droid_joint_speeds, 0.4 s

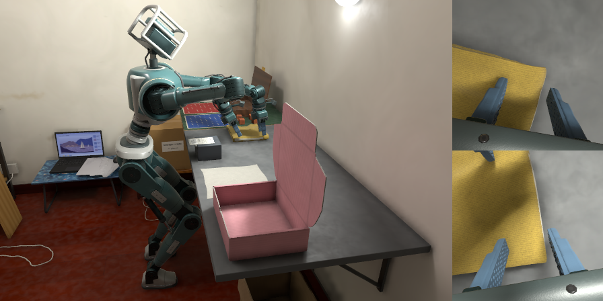R joints 103 20 -113 119 -115 73 -76, 425 -38 50, 45 1 -89, 2 -100 0, 51. L joints 83 1 -84 62 73 -87 62, 554 -40 49, 16 0 -99, 2 -100 0, 52. Torso joints 310. Base. Camera 65 -1647 666, 17 90 -40, 98 -18 0

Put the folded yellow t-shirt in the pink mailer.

[-0.10, -0.02, -0.07, -0.03, -0.13, -0.04, 0.05, 0.53, -0.08, -0.01, -0.03, -0.03, -0.06, 0.08, -0.01, 0.53, 0.000, 0.000, 0.000, 0.000]
